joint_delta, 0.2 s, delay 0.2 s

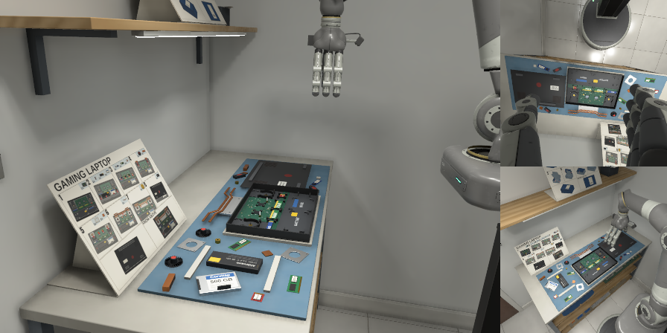R joints 26 10 -3 97 -25 88 -145, 490 -237 436, 0 0 -100, 0 100 0, 152, tips 0 -92 176, 30 90 178, 0 90 178, -30 90 178. Torso joints 873. Base. Camera 526 1069 593, 14 -94 -32, -99 -16 2

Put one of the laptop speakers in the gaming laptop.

R500505500495500501500500 B521499469
